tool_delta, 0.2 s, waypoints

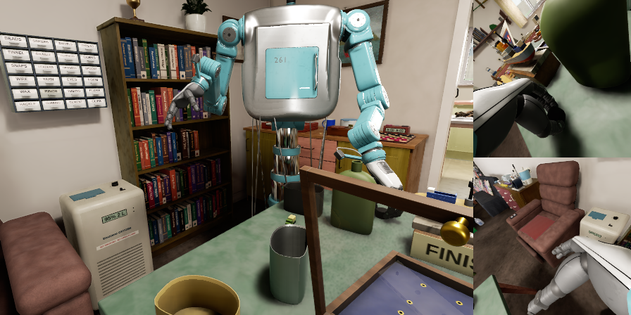R -178 74 822, 8 62 -78, -87 42 24, 96, tips 15 -12 123, 21 106 124, 4 106 125. L 395 332 646, 0 100 0, -34 0 94, 27, tips 15 -26 124, 21 -67 125, 4 -68 125. Base. Camera 350, -1 25 97, 100 3 0

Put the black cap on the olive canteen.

L500500500500500500484t501491498i500508498m500502499 B500500500
